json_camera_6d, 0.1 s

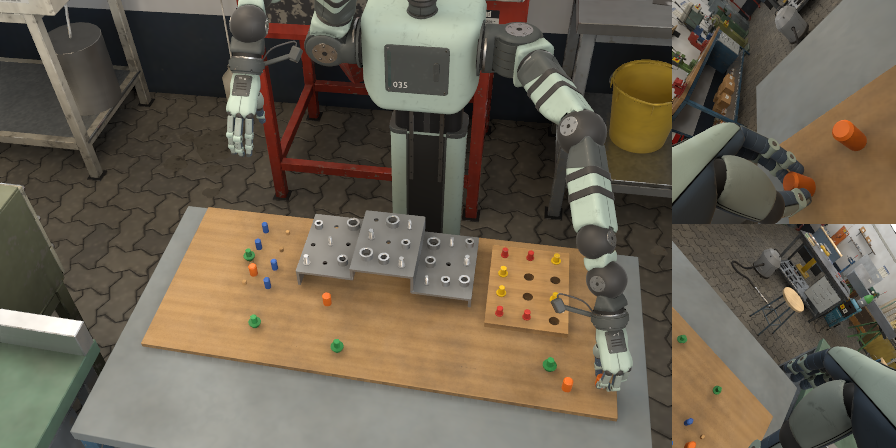R -155 -169 1380, 7 70 71, -23 70 -67, 81, tips 13 -10 103, 18 89 104, 3 90 105, -11 90 102. L 502 293 1376, 7 70 71, -12 -70 70, 11, tips 12 -25 105, 21 -48 106, 5 -49 105, -9 -34 54. Base. Camera 2103, -7 -70 -71
{"right": {"position": [-0.155, -0.169, 1.380], "rotation": [0.970, 0.115, -0.212, -0.230, 0.705, -0.671], "gripper": 0.081, "thumb": [0.013, -0.010, 0.103], "index": [0.018, 0.089, 0.104], "middle": [0.003, 0.090, 0.105], "ring": [-0.011, 0.090, 0.102]}, "left": {"position": [0.502, 0.293, 1.376], "rotation": [-0.990, 0.139, -0.036, -0.124, -0.701, 0.702], "gripper": 0.011, "thumb": [0.012, -0.025, 0.105], "index": [0.021, -0.048, 0.106], "middle": [0.005, -0.049, 0.105], "ring": [-0.009, -0.034, 0.054]}, "base": [0.000, 0.000, 0.000]}

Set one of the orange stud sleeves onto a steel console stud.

{"right": {"position": [-0.155, -0.169, 1.380], "rotation": [0.970, 0.115, -0.212, -0.230, 0.704, -0.672], "gripper": 0.081, "thumb": [0.013, -0.010, 0.103], "index": [0.018, 0.089, 0.104], "middle": [0.003, 0.090, 0.105], "ring": [-0.011, 0.090, 0.102]}, "left": {"position": [0.501, 0.285, 1.369], "rotation": [-0.990, 0.139, -0.036, -0.124, -0.701, 0.703], "gripper": 0.000, "thumb": [0.013, -0.033, 0.103], "index": [0.019, -0.043, 0.105], "middle": [0.005, -0.046, 0.104], "ring": [-0.009, -0.034, 0.052]}, "base": [0.000, 0.000, 0.000]}
